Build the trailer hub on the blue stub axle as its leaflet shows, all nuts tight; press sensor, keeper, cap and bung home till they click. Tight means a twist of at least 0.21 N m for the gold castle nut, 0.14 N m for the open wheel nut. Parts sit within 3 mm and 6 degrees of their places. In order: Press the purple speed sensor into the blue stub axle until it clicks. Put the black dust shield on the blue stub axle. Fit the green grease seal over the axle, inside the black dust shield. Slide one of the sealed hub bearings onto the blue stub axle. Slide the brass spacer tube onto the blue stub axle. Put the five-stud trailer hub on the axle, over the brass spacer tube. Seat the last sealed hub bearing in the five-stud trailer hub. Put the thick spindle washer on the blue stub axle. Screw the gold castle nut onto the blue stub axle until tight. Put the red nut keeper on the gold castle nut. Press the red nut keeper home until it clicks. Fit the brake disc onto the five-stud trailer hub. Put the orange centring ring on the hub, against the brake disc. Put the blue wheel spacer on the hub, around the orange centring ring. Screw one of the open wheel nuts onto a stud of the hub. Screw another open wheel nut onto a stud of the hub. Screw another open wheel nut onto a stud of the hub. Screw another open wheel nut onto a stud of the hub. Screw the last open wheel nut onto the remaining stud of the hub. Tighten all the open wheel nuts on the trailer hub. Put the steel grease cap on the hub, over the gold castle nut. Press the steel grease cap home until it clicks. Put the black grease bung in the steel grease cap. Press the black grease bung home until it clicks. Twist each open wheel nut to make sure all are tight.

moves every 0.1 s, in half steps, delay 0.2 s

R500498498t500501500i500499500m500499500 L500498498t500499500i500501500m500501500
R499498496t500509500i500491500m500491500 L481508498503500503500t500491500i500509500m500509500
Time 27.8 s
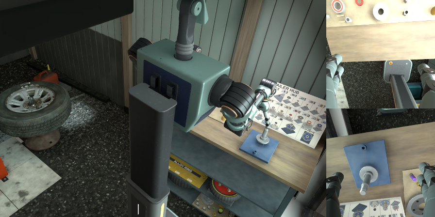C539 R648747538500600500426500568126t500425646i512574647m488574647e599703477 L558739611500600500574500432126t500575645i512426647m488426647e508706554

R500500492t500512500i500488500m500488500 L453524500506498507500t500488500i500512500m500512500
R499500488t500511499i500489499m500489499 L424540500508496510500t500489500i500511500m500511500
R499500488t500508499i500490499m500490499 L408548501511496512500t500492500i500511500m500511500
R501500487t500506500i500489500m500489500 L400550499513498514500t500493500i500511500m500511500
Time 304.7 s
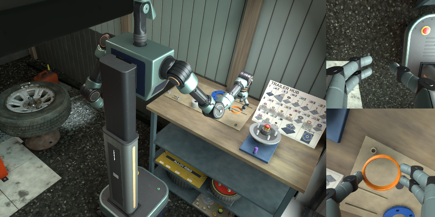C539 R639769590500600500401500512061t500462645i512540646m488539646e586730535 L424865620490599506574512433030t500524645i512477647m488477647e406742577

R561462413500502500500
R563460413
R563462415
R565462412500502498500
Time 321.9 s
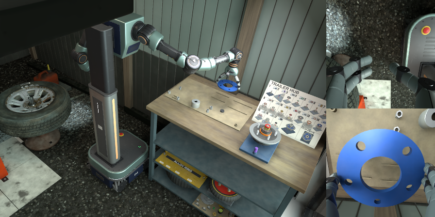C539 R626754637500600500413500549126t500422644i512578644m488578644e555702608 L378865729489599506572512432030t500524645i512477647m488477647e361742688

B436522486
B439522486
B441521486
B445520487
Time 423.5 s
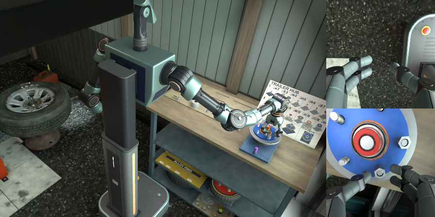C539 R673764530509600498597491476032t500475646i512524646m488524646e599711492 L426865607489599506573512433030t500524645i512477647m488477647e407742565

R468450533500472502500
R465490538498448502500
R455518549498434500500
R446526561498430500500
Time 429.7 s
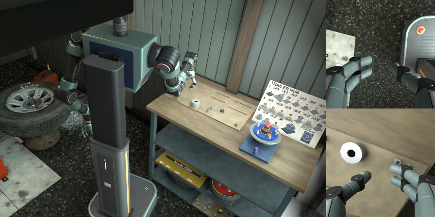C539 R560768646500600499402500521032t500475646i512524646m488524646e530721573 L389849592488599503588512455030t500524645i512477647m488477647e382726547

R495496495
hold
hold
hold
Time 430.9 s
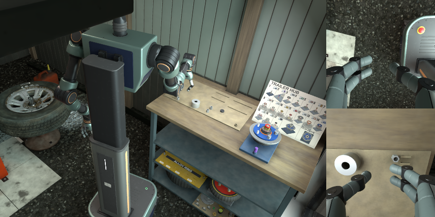C539 R556772647500600499418500557032t500475646i512524646m488524646e529721573 L388849592488599503588512455030t500524645i512477647m488477647e382726547

R487518505502566498500
R487520505502564498500
R487520505500564500500
R485520507500564500500
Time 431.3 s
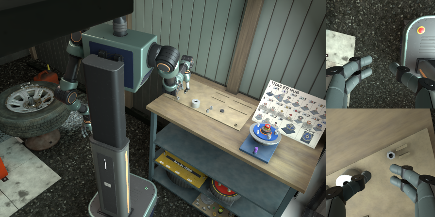C539 R554776649500600500453500588032t500475646i512524646m488524646e527721574 L388849592488599503588512455030t500524645i512477647m488477647e382726547

R485520507500566500500
R487520505502564500500
R487520505502564500500
R487520505500564500500
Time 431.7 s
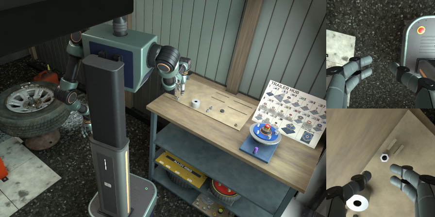C539 R551781650500600499498501600032t500475646i512524646m488524646e525721575 L388849592488599503588512455030t500524645i512477647m488477647e382726547

R487520505500562500500
R489516504500554500500
R490512502500542500500
R496504501502522500500
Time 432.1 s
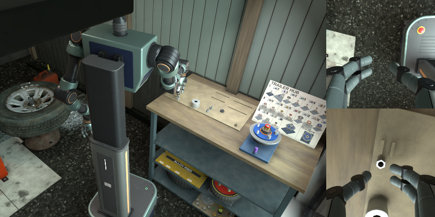C539 R548786652500600500542500591032t500475646i512524646m488524646e524720576 L388849592488599503588512455030t500524645i512477647m488477647e382726547

hold
R502498498500500500500
hold
hold
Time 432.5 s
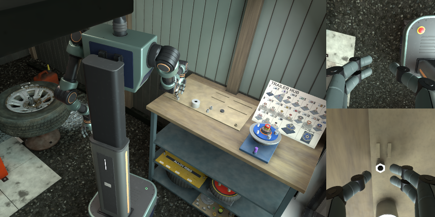C539 R547787652500600500555500584032t500475646i512524646m488524646e523720577 L388849592488599503588512455030t500524645i512477647m488477647e382726547

R500500498500516500500
R500504498500534500500
R498506498500548500500
R498506498502558500500
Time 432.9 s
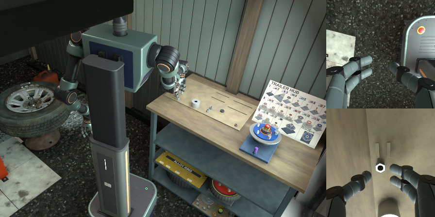C539 R547787652500600500561500579032t500475646i512524646m488524646e523720577 L388849592488599503588512455030t500524645i512477647m488477647e382726547

R498506498502560500500
R497508497500560500500
R497508497500560500500
R500506498500562500500
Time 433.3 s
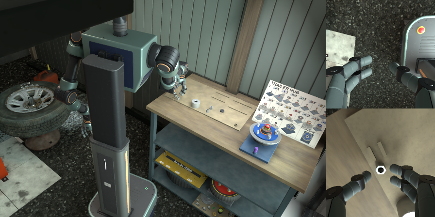C539 R547789652500600500587500549032t500475646i512524646m488524646e523720577 L388849592488599503588512455030t500524645i512477647m488477647e382726547

R500506498500558500500
R500506498500552500500
R500516498500536500500
R500526498502520500500
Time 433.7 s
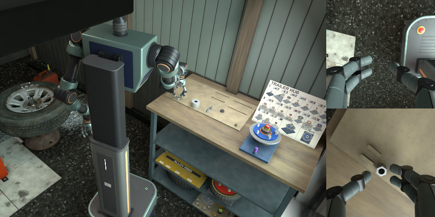C539 R547791652500600500600500508032t500475646i512524646m488524646e523719577 L388849592488599503588512455030t500524645i512477647m488477647e382726547

R500520498
R499508496500502500500
hold
hold
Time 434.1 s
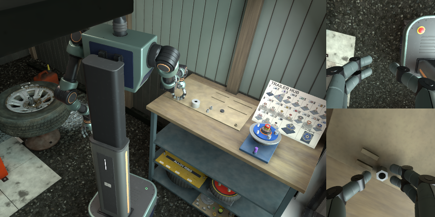C539 R546795652500600500600500494032t500475646i512524646m488524646e524719578 L388849592488599503588512455030t500524645i512477647m488477647e382726547

Rt500504500i500497500m500496500
Rt500505500i500496500
Rt500505500i500496500m500496500
Rt500505500i500496500m500496500
Rt500505500i500496500m500496500
Rt500505500i500496500m500496500
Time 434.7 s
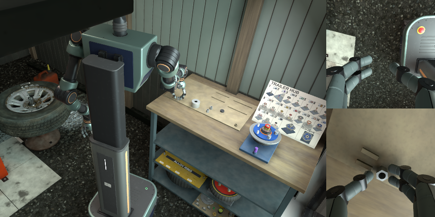C539 R546795652500600500600500494024t500480646i512520646m488520646e524719578 L388849592488599503588512455030t500524645i512477647m488477647e382726547

Rt500500499i500496500m500496500
Rt500499499i500496500m500496500
Ri500496500m500496500
Ri500496500m500496500
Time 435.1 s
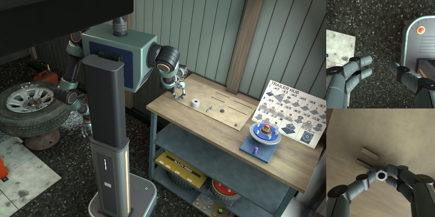C539 R546795652500600500600500495016t500483646i512516646m488516646e524719578 L388849592488599503588512455030t500524645i512477647m488477647e382726547

Ri500495500m500495500
Ri500500501m500495500
Rt500499500i500501500m500495500
Rt500503499i500498499m500499499
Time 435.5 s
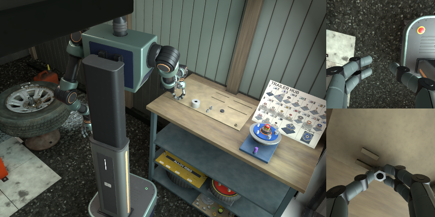C539 R546795652500600500600500495014t500481645i512513647m488512647e524719578 L388849592488599503588512455030t500524645i512477647m488477647e382726547

Rt500507498i500495498m500498498
Rt500505499i500496499m500500499
Rm500499499
Rt500504498m500498499
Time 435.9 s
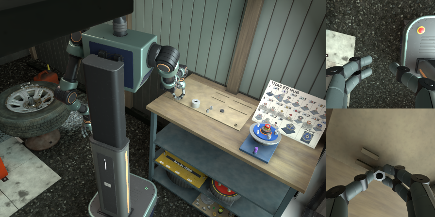C539 R546795652500600500600500495013t500481645i512512647m488510646e524719578 L388849592488599503588512455030t500524645i512477647m488477647e382726547

Rt500505498i500495498m500497499
hold
Ri500494498m500497499
R503494495t500506498m500497499
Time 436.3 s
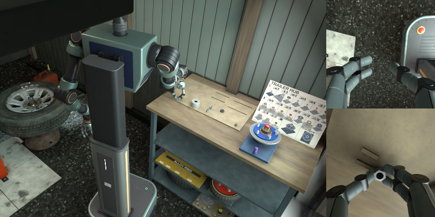C539 R546795652500600500600500495012t500482645i512512647m488510646e524719578 L388849592488599503588512455030t500524645i512477647m488477647e382726547

R517480484500502500500
R534466468500504500500
R554460449500504500500
R570462434500504500500t500506498m500496499
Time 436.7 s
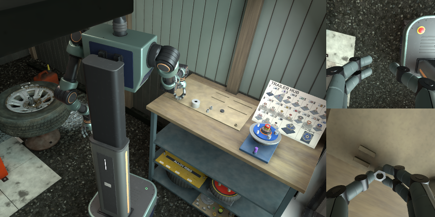C539 R549793650500600500600500494011t500482645i512512647m488509646e524720577 L388849593488599503588512455030t500524645i512477647m488477647e382726547

R577462428500506500500t500507498i500493498
R578462428500506500500i500493497
R577462432500506500500t500508498m500495498
R577464432i500492497
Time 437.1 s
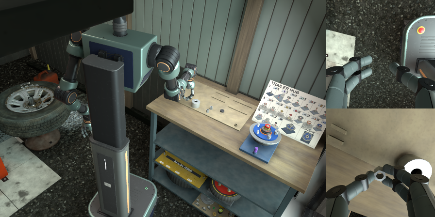C539 R563785637501600500599500490011t500482645i512512647m488509646e530726565 L388849592488599503588512455030t500524645i512477647m488477647e382726547

R579462430500506500500
R577462430500506500500
R577462428498506500500
R575464431498504500500
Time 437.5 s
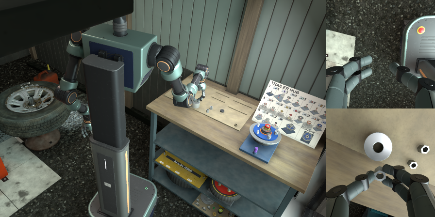C539 R579777623501600500599499486010t500483645i512511647m488509646e543727552 L388849592488599503588512455030t500524645i512477647m488477647e382726547

R577462430500506500500
R577462430500506500500
R577462430500506500500
R575462431500504500500
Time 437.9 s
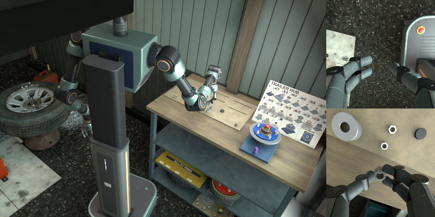C539 R596770608501600500598499482010t500483645i512511647m488509646e559722539 L388849592488599503588512455030t500524645i512477647m488477647e382726547

R578460428500506500500
R577462428500506500500
R575462431500506500500
R571462433500504500500
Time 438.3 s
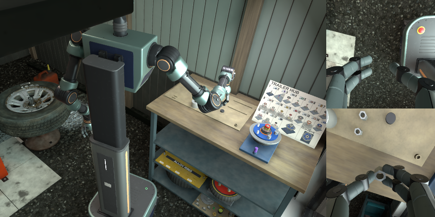C539 R612762593500600500598500478010t500483645i512511647m488509646e574710524 L388849592488599503588512455030t500524645i512477647m488477647e382726547

R563466441500504500500
R546474455500504500500
R525484474
hold
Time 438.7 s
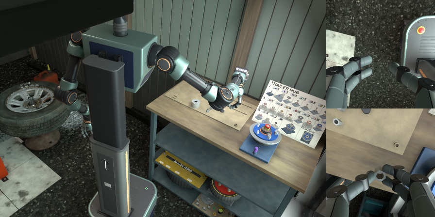C539 R626755580500600500597500475010t500483645i512511647m488509646e584695513 L388849592488599503588512455030t500524645i512477647m488477647e382726547

hold
hold
R498498500
B501499499
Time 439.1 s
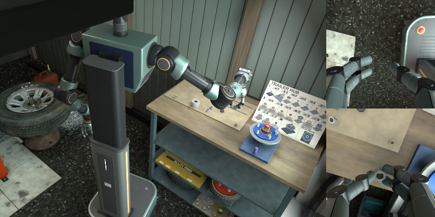C539 R628754578500600500597500474010t500483645i512511647m488509646e585691511 L388849592488599503588512455030t500524645i512477647m488477647e382726547

B505495490
B514486473
B523476455
B530468443
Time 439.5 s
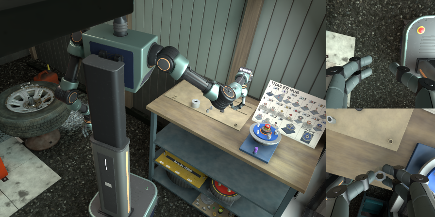C539 R630754576500600500596500473010t500483645i512511647m488509646e586691511 L391849594489599504588512453030t500524645i512477647m488477647e383726548

B532465437
B530467440
B525474450
B516484468
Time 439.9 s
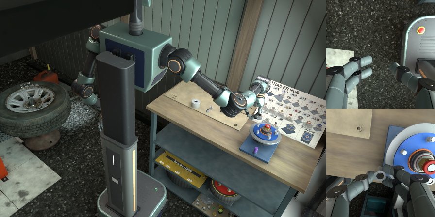C539 R652755552500600500590500457010t500483645i512511647m488509646e596691497 L419849610489599505579512439030t500524645i512477647m488477647e401726564

hold
hold
hold
hold
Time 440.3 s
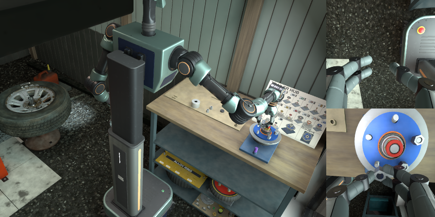C539 R661755539500600500587500450010t500483645i512511647m488509646e601690485 L433848615489599506573512433030t500524645i512477647m488477647e414726573

hold
hold
hold
hold
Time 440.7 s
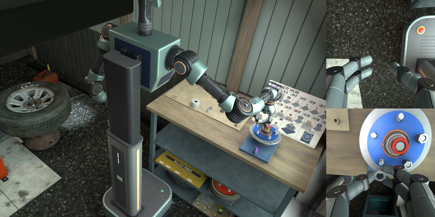C539 R659754540500600500587500450010t500483645i512511647m488509646e601691486 L431849615490599506574512433030t500524645i512477647m488477647e413726573

hold
hold
R498498500500496500500
R500500500500480500500
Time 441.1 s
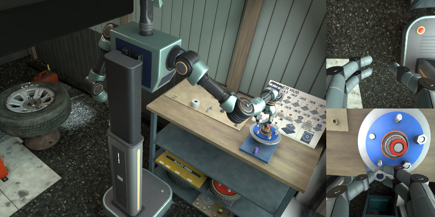C539 R660754540500600500587500450010t500483645i512511647m488509646e601691486 L432849615490599506574512433030t500524645i512477647m488477647e414726573

R500502500500460500500
R498502500500444500500
R496502501500434500500
R496500501500432500500
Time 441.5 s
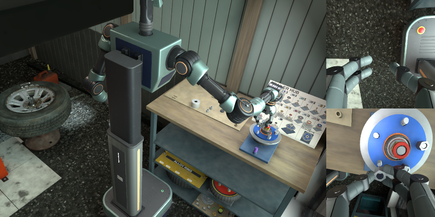C539 R660755540500600500595500468010t500483645i512511647m488509646e601692487 L432849615489599506574512433030t500524645i512477647m488477647e413726573

R498502500500430500500
R498502500502430500500
R498504498502430500500
R498502498500428500500
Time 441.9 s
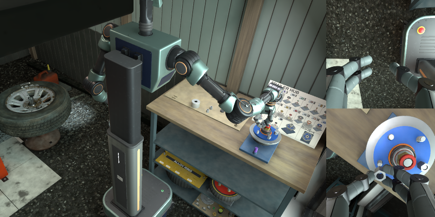C539 R660756540500600500599500517010t500483645i512511647m488509646e601693487 L432849615489599506574512433030t500524645i512477647m488477647e413726573

R498502500500428500500
R498502500500430500500
R498504500500430498500
R498502500500428498500
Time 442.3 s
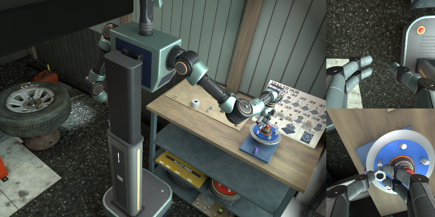C539 R660757540500600500577500563010t500483645i512511647m488509646e600693488 L432849615489599506574512433030t500524645i512477647m488477647e413726573

R498502498500430500500
R498502498500430500500
R498504500500428500500
R498502500500430500500
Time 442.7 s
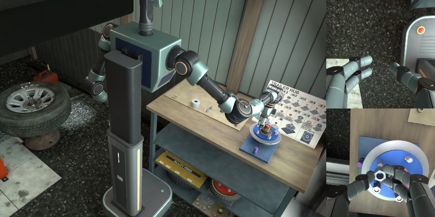C539 R660758540500600500536500593010t500483645i512511647m488509646e600694488 L432849615489599506574512433030t500524645i512477647m488477647e413726573

R498502500500430500500
R496502501500430500500t500508497m500496499
R496504501500428500500
R498502498500430500500
